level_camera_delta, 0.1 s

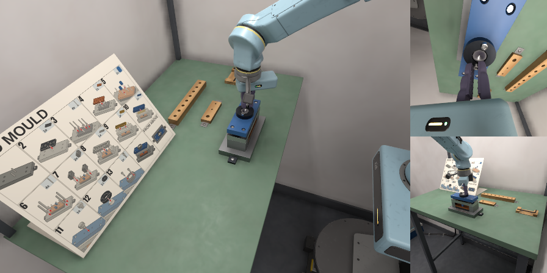R 89 448 567, 0 100 0, -99 0 -12, 9. Camera 570, -5 71 70, 100 6 0

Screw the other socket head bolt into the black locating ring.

R499499503500556500497
